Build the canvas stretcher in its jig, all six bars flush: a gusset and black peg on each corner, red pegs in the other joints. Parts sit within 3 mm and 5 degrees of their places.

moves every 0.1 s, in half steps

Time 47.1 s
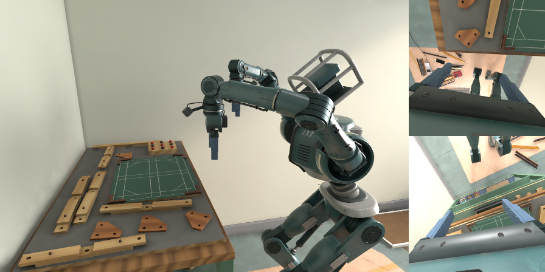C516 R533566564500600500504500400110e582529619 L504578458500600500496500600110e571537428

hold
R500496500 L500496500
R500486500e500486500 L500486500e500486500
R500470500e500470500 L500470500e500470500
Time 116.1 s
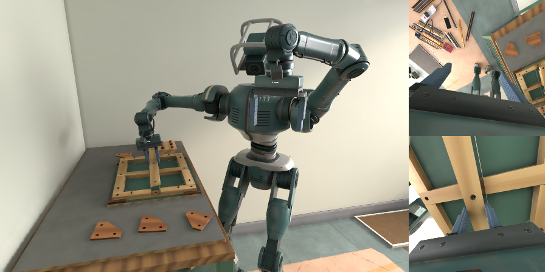C516 R436620541515599505403515479035e437556612 L544547420500600500415500553110e607505459

R503504495
hold
hold
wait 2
R500512500
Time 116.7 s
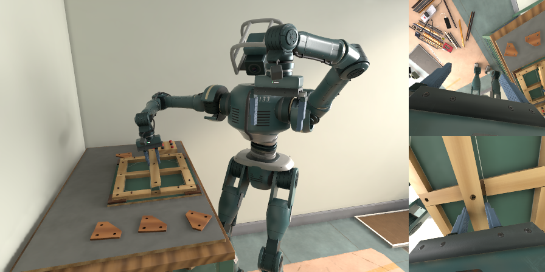C516 R437620540515599505403515479035e437557612 L544547420500600500415500553110e607505459

R499526497498498499500
R499526497
R500516500500500500500
R501508498
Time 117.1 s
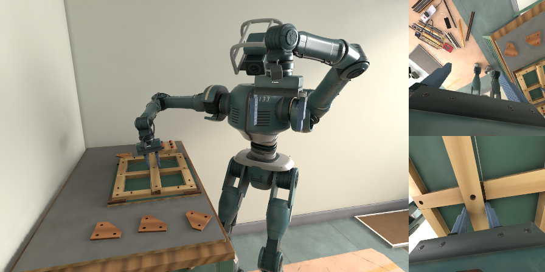C516 R437625540515599504404516478035e436557611 L544547420500600500415500553110e607505459

R502504496
R501504494
R501504494
R501504498
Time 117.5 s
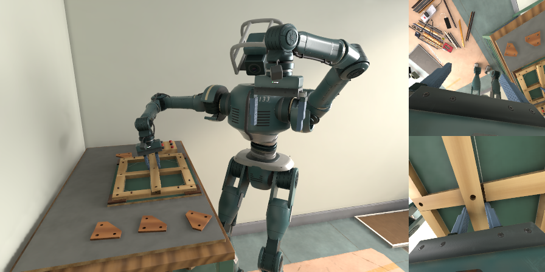C516 R437626539515599505404516479035e436558610 L544547420500600500415500553110e607505459

R501504503
R501508503
R499510502
R496510500
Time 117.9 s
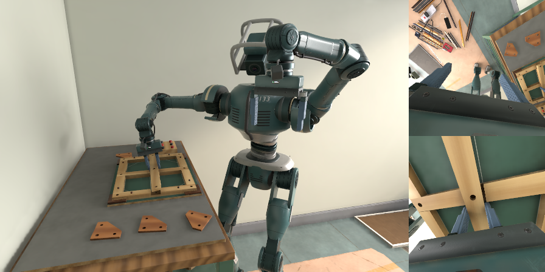C516 R437626539514599504403515478035e436558611 L544546420500600500415500553110e607505459

R494510499
R489510499
R487512498501500503500
R491514500497500514500
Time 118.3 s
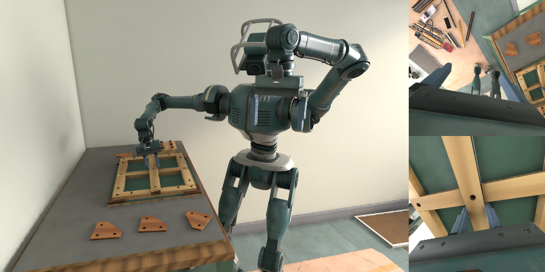C516 R436626539514599504404515478035e436558610 L545547420500600500415500553110e607505459

R496516500496500527500
R500518500496500521500
R504518502500500509500
R504518502
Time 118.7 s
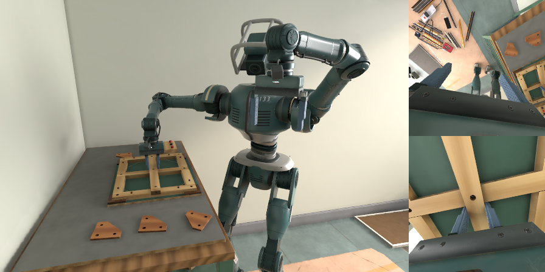C516 R435627539500600500403500478035e437557612 L545547420500600500415500553110e607505459

hold
hold
R504504502
R504490502
R502476501
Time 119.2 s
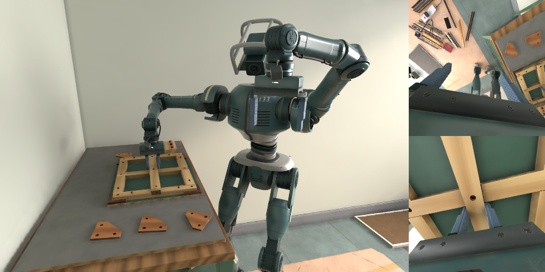C516 R436627539500600501402500478035e437557612 L544547420500600501415500553110e607506459

R502464501501500498500
R503472504504500484500
R504482504505500471500
R504492502504500478500
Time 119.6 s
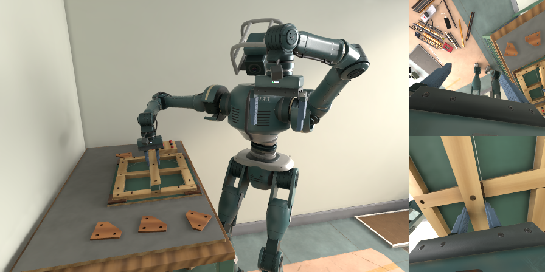C516 R436621540511599504403512478035e437557612 L544546420500600500415500553110e607505459

hold
hold
hold
hold
hold
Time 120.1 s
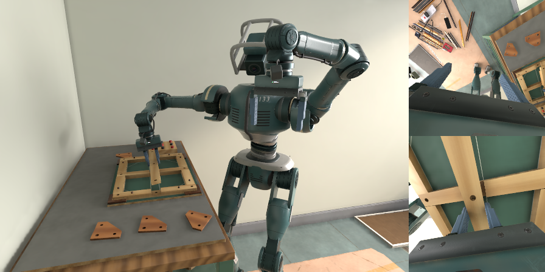C516 R437621540515599504404515478035e436557611 L544547420500600500415500553110e607505459

hold
R501500503
hold
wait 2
R499514502504500502500
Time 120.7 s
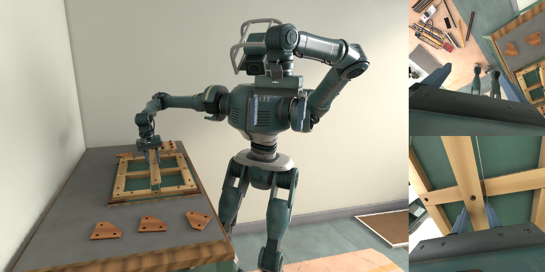C516 R437621540515599504404515478035e437557612 L544547420500600500415500553110e607505459

R499526502507500504500
R500524500
R500514500
R501508498
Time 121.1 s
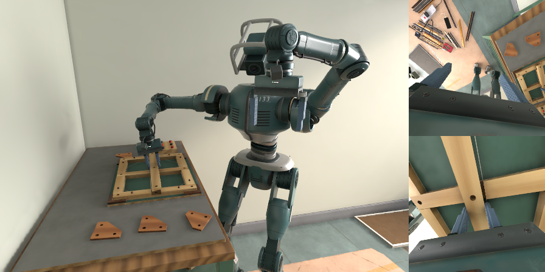C516 R437625540513599508403515479035e436558610 L544547420500600500415500553110e607505459

R502504496
R501504494
R502506492
R501508498
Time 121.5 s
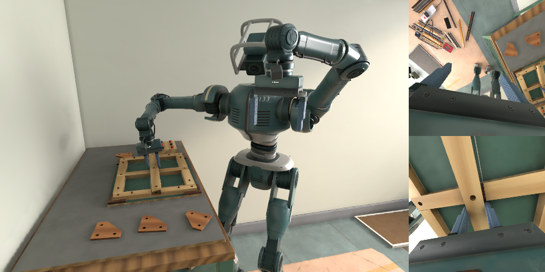C516 R437625539513599507403515478035e435558609 L544547420500600500415500553110e607505459

R501506503
R500506504
R499510502
R496506498502500501500
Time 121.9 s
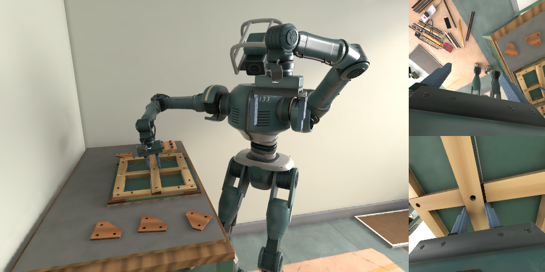C516 R437627540513599508403515479035e435559609 L544547420500600500415500553110e607505459

R492502498
R490502497
R492502498499500502500
R496504498495500515500
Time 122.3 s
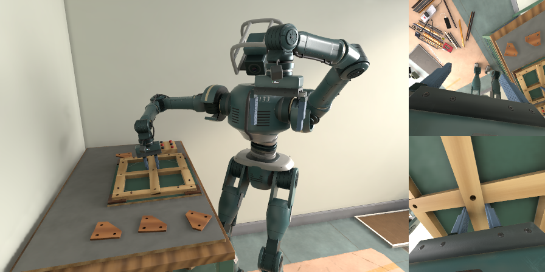C516 R435628539512599508403514479035e435559608 L544547420500600500415500553110e607505459

R498504499493500528500
R502506501494500521500
R505508503
hold
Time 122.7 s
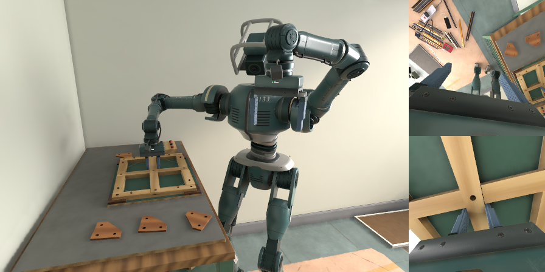C516 R435629540498600505402499478035e436558611 L544547420500600500415500553110e607505459

hold
R503502499
R503502499500500500540
R503502499500500500540
R500502500500500500540
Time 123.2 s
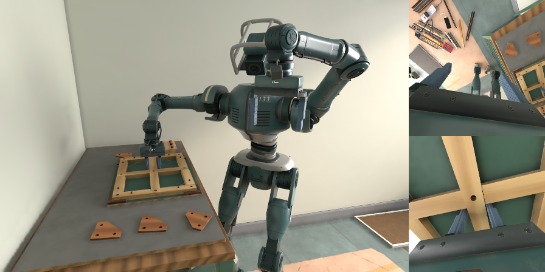C516 R436629540498600505402499478047e436559610 L544547420500600500415500553110e607505459

R500500500500500500540
R500500500500500500540
R500500500500500500537
hold
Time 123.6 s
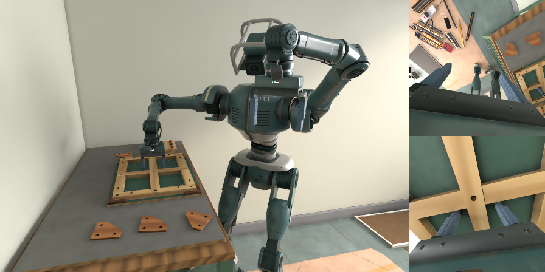C516 R436629540498600505402499478083e436559610 L544547420500600500415500553110e607505459

hold
hold
hold
R500496500
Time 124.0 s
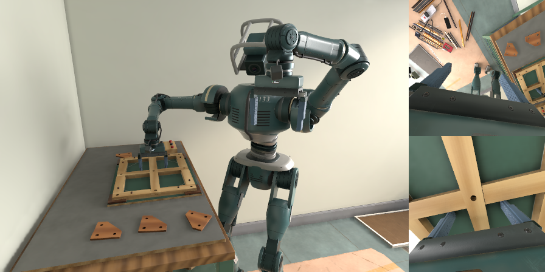C516 R436629540498600505402499478102e436559610 L544547420500600500415500553110e607505459

R500482500
R502466496
R512458481500504500500
R523456462500508500500
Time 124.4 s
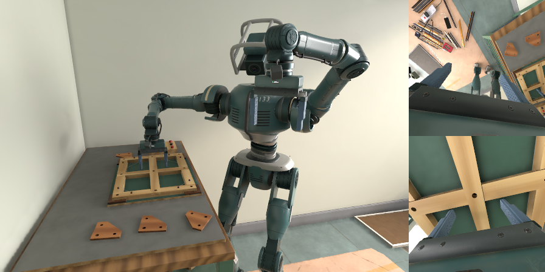C516 R437623538498600505402499480102e436558610 L544546420500600500415500553110e607505459

R538462438500512500500
R548472421498514499500e475512416
R553480412498516499500e477508403
R554486411498518499500
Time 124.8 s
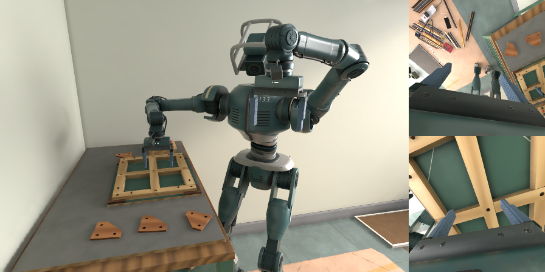C516 R446617522499600504401500490102e431560593 L544547420500600500415500553110e607506459

R556490412497520501500
R556494412497520501500
R556496410498520499500
R555496409498518499500
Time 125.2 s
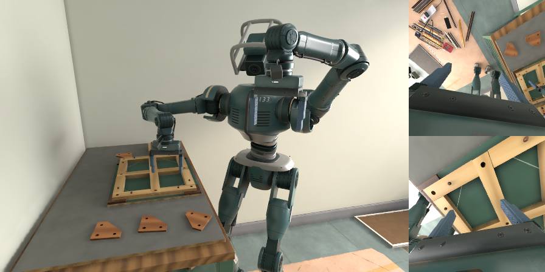C516 R459615502499600503400499505102e430563570 L544547420500600500415500553110e607506459

R554498411498518499500
R556502412498518499500
R556504412498518499500
R556506412497520501500
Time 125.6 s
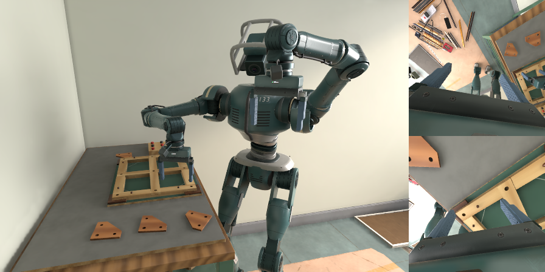C516 R469615485500600503401500517102e437565548 L544547420500600500415500553110e607506459

R554508411497520501500
R554508411498518499500
R556508412498518499500
R554510415497518501500
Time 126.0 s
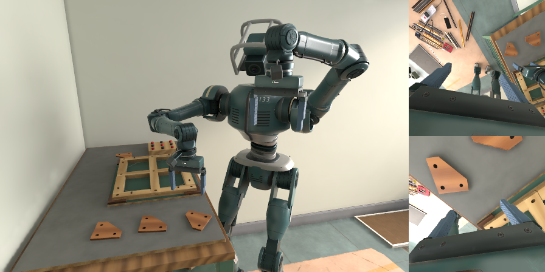C516 R483617463501600502405500533102e449566529 L544547420500600500415500553110e607506459

R546510427497516501500
R534508441498512499500
R521506463498506499500
R510504480
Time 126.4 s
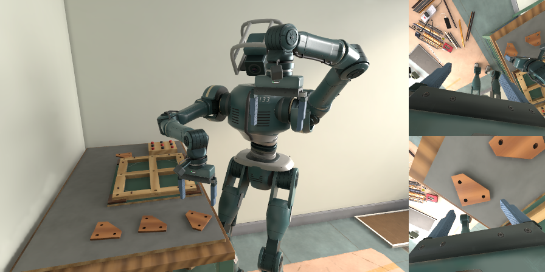C516 R491619451501600502409500541102e460566518 L544547420500600500415500553110e607506459

hold
hold
hold
R500500500500502500500
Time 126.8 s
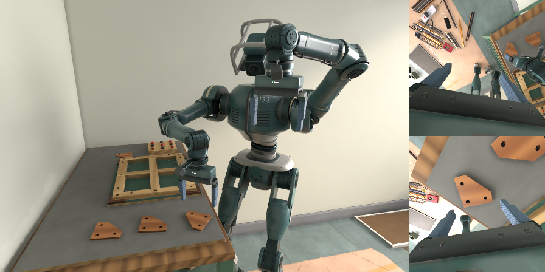C516 R491619450501600501409500541102e461566518 L544547420500600500415500553110e607506459

hold
hold
hold
R500512500
R500526500
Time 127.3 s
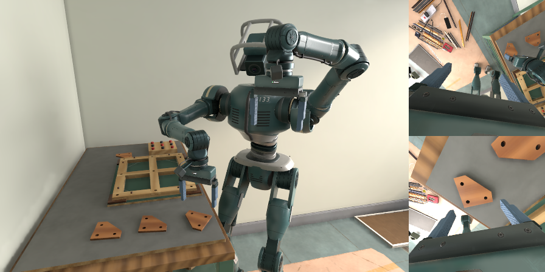C516 R491620449501600501409500542102e461567518 L544547420500600500415500553110e607506459

R500540500
R498546499
R498542499
R500530500
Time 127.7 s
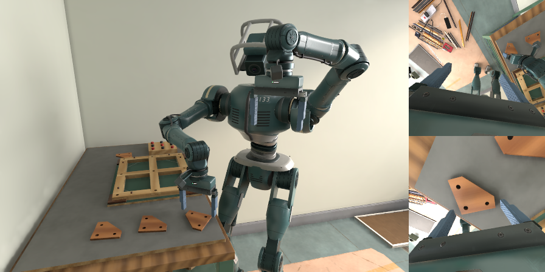C516 R491628450501600501409500542102e462571518 L544547420500600500415500553110e607506459

R502522501
R500520500
R500514500
hold
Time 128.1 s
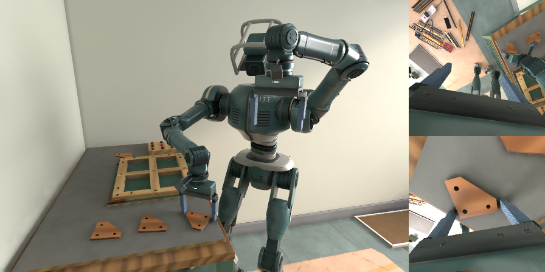C516 R491632450500600501409500542102e462572518 L544546420500600500415500553110e607506459

hold
R500506500500500500460
R500506500500500500460
R500506500500500500460
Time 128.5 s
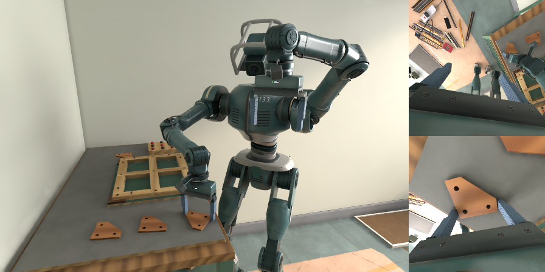C516 R491632450500600501409500542088e462572518 L544547420500600500415500553110e607506459

R500506500500500500460
R500506500500500500460
R500506500501500498490
R500504500500500500490
R498488499500500500490
R498466504501502498500
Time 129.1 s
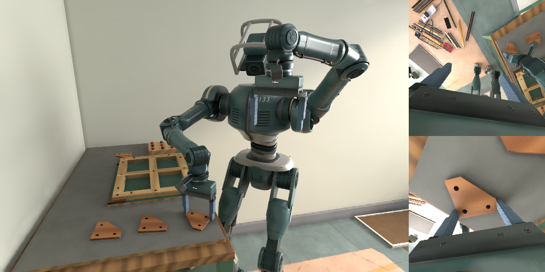C516 R491632450500600501409500542085e462572518 L544547420500600500415500553110e607506459

R498444521500512500500
R499436547500524500500
R497446572500538500500
R496462592500550500500
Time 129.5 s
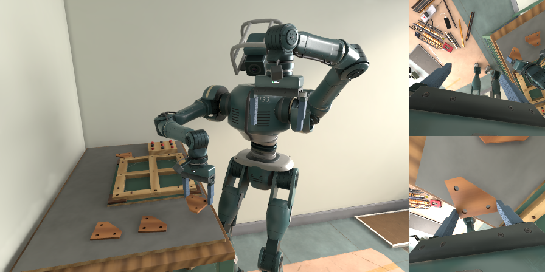C516 R491621456500600500415500553085e454568524 L544547420500600500415500553110e607506459

R497480604503558499500
R497494608503560499500
R497504608503562499500
R496510606503560499500
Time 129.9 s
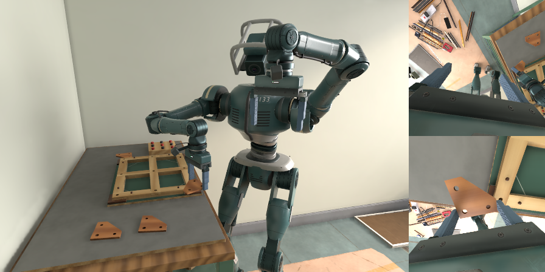C516 R490617481500600500450500586085e443570539 L544547420500600501415500553110e607506459

R497514590503550499500
R500512567500538500500e479504546
R500510540500524500500
R501506521
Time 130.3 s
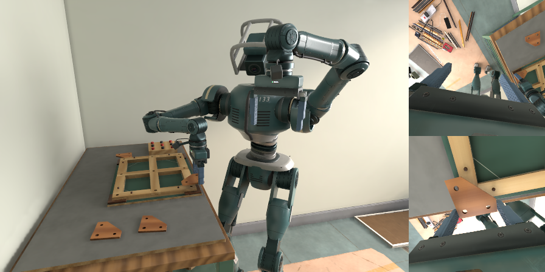C516 R490619496500600500477500597085e437571549 L544546420500600500415500553110e607505459

R501504507503504499500
hold
R500500500500500500500
hold
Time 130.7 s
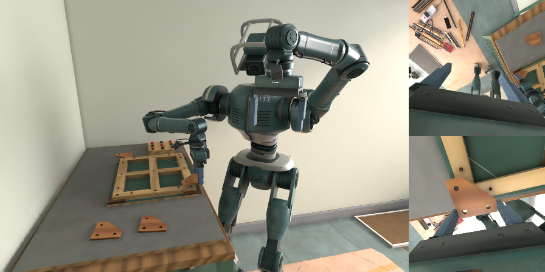C516 R490620497501600501479499598085e437572550 L544547420500600500415500553110e607506459

hold
hold
R483506503500500504500
R465512507498500508500
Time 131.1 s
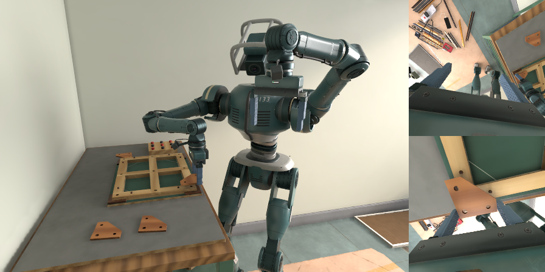C516 R487620497498600501478499598085e437572551 L544547420500600500415500553110e607505459

R462514508497500510500
R470512507496500512500
R482510504
R492510503
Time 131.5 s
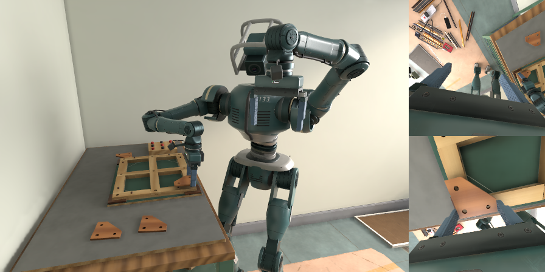C516 R482623499492600499478500598085e435572555 L544547420500600500415500553110e607505459

R497510501
R500510500
R501506498501500498500
R501502498502500496500
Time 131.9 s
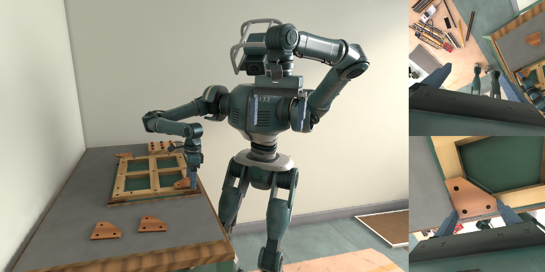C516 R482625499493600499479499598085e435573555 L544547420500600500415500553110e607505459

R501502498502500492500
R500502500501500489500
R496502503503500490500
R494500504502498492500
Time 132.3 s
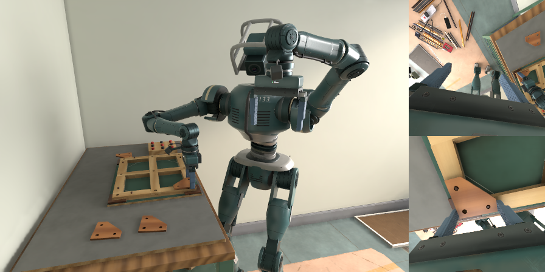C516 R481625499500600501478499598085e435573557 L544547420500600500415500553110e607505459

hold
hold
R501502498
R503504499
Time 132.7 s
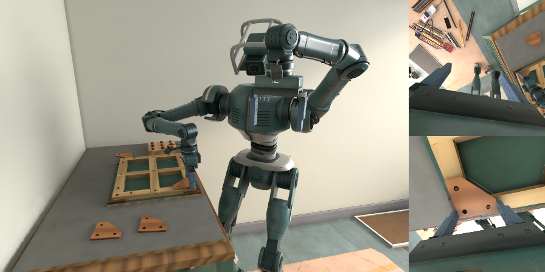C516 R481625499501600501478500598085e435573558 L544547420500600500415500553110e607505459

hold
hold
hold
R502502501501500498517
hold
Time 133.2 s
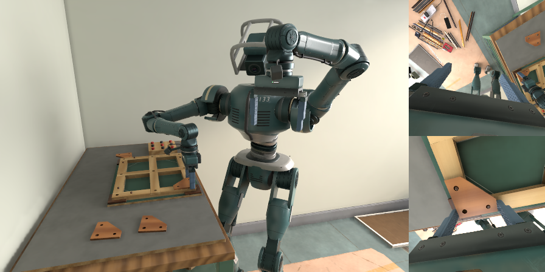C516 R481625499501600501478499597092e435573558 L544547420500600500415500553110e607505459

hold
R500502500500500500500
hold
hold
R499496502
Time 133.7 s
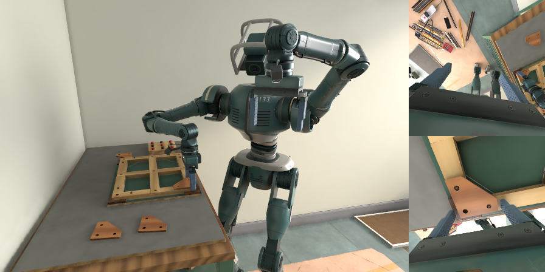C516 R481625499501600501478499597102e435573557 L544547420500600500415500553110e607505459

R499488502
R491476509500496500500
R478470522500490500500
R459470542500482500500
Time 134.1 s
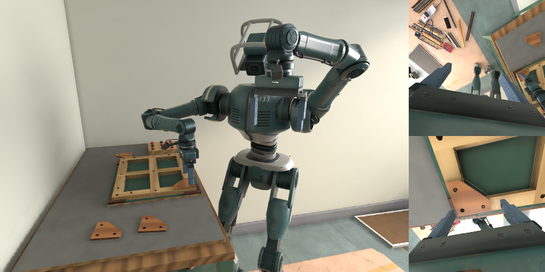C516 R478620502501600501473499596102e433571560 L544547420500600501415500553110e607506459

R440474562500474500500
R427480573500470500500
R425486579500466500500
R425492579500464500500
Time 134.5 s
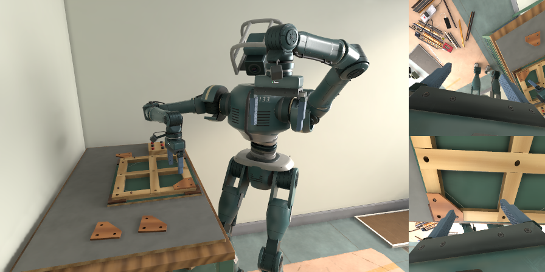C516 R463616518501600501451500587102e430565583 L544547420500600501415500553110e607506459

R425494579500462500500
R425494579500462500500
R426494577500464500500
R423496578502464501500
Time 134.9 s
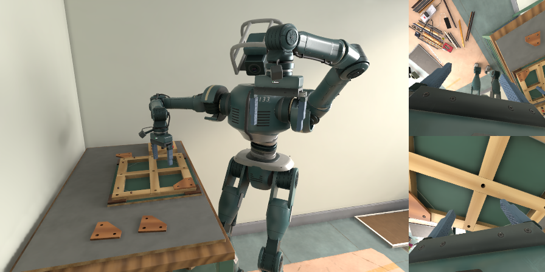C516 R448615533501600500431501573102e435558607 L544547420500600501415500553110e607506459

R423498578501462503500
R425498579499462502500
R425498579500464500500
R425500579500464500500e539484555
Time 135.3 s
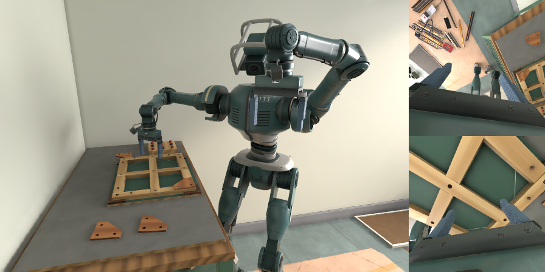C516 R429614553501600501413500549102e444551624 L544547420500600501415500553110e607506459

R426502577500462500500e538486546
R424502576500462500500e531486536
R425504579502462501500e525486526
R423504578501462503500e521494521
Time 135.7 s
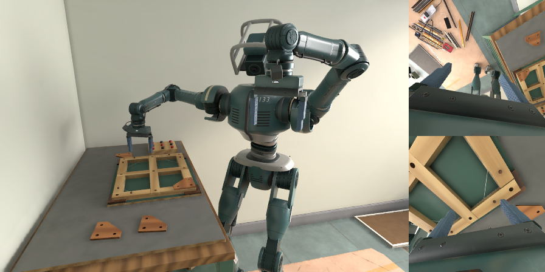C516 R415615568501600501403501526102e451548633 L544546420500600500415500553110e607506459

R425506579501462503500
R426506577500464500500
R425508579500464500500
R424508576500462500500
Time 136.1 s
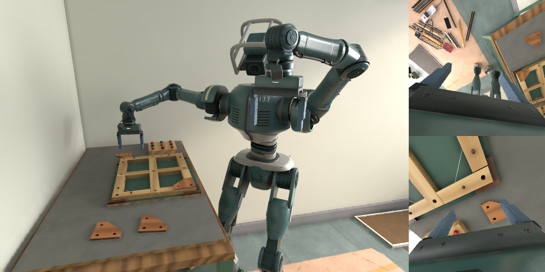C516 R397616588501600501400501495102e453548635 L544547420500600500415500553110e607505459

R424508576501462503500
R431510571501466503500
R444508559502474501500
R460504540500482500500
